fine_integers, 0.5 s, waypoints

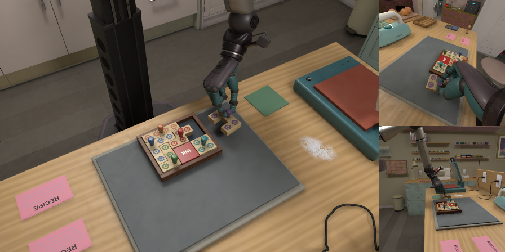R 568 -63 93, 44 -5 -90, -12 -99 0, 3, tips 15 33 124, 16 59 126, 6 44 63, -10 42 56, -22 41 52. Camera 968 -542 767, -49 42 -77, 65 76 0
56805,-6274,9295,30283,-1892,7059,333,1508,3325,12429,1566,5890,12552,634,4426,6277,-1027,4217,5614,-2166,4144,5154

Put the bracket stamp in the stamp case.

52878,-11856,12521,29758,-3811,6819,0,1612,4287,12141,1773,4993,12260,626,4424,6261,-1046,4237,5569,-2122,4145,5162
